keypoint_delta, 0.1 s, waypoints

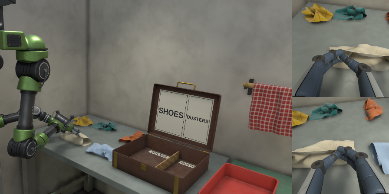R -440 665 1641, 46 63 63, 81 0 -59, 0, tips 0 -4 146, 12 1 146, -12 6 147. L -557 668 1726, 45 63 63, 82 0 -58, 0, tips 0 5 145, 12 -1 145, -12 -7 146. Base. Camera 1532, 1 23 97, 100 -5 0

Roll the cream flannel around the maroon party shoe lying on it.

R487527480502483513510483507t500514493i500491495m500489495 L486527481510483507503483512t500488494i500506497m500510496 B500500500
